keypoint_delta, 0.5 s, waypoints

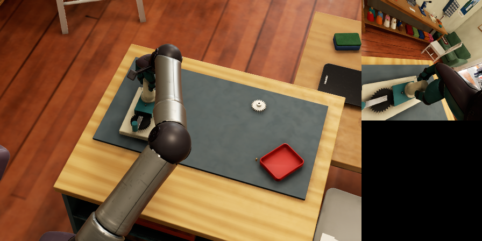R -105 1428 1229, 1 100 -1, -52 2 85, 24, tips 15 26 125, 24 64 125, 7 66 125, -10 42 56, -22 42 51. Base. Camera 1555, 0 80 60, 100 0 0

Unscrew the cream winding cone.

R504500499520502527472500480t500498500i500501500m500502500r500500500l501500501 B500500500
